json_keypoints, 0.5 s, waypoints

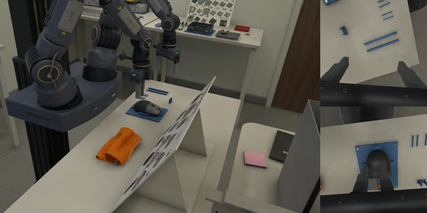R 314 35 882, 0 -1 -100, 2 100 -1, 20. L 348 257 912, -1 0 -100, -90 43 1, 99. Base. Camera 725 -910 1413, -28 83 -49, 93 36 7
{"right": {"points": [314.4, 36.5, 1002.1, 314.0, 15.4, 882.3, 314.9, 55.1, 881.9]}, "left": {"points": [348.5, 256.5, 1031.9, 294.2, 282.0, 912.2, 401.5, 231.1, 911.6]}, "base": [0.0, 0.0, 0.000]}

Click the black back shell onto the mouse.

{"right": {"points": [314.6, -79.0, 1023.3, 313.4, -136.1, 903.4, 315.8, -22.1, 903.2]}, "left": {"points": [348.5, 256.1, 1031.9, 294.1, 281.7, 912.2, 401.5, 230.7, 911.5]}}
